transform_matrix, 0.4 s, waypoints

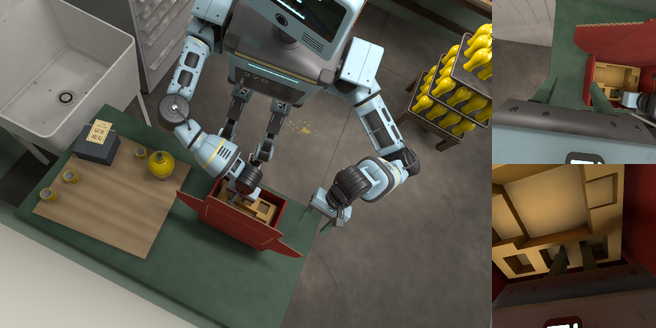R 481 41 42, 1 1 -100, -15 -99 -1, 24. L 550 272 253, 42 -10 -90, -24 -97 0, 62. Base. Camera 820 -19 1137, -40 4 -92, -30 94 17
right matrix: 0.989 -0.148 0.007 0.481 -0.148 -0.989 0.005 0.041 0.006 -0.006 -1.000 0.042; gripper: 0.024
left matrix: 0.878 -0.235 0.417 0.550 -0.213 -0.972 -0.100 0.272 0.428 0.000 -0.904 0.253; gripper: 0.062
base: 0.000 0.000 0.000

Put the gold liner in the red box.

right matrix: 0.990 -0.140 0.001 0.481 -0.140 -0.990 0.000 0.041 0.001 0.000 -1.000 0.052; gripper: 0.066
left matrix: 0.878 -0.235 0.416 0.550 -0.213 -0.972 -0.100 0.272 0.428 -0.001 -0.904 0.253
